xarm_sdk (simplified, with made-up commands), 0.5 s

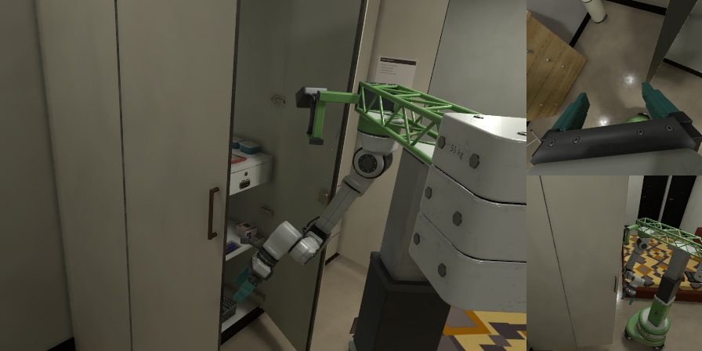R 91 432 1016, -14 59 -80, 99 0 -17, 94. Camera -901 458 1772, 93 -7 -35, -4 -100 8
arm.set_servo_cartesian([90.6, 431.8, 1016.1, -167.9, -35.2, 82.8])
arm.set_gripper_position(850)

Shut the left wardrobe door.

arm.set_servo_cartesian([66.9, 519.3, 974.3, -184.7, -40.4, 78.3])
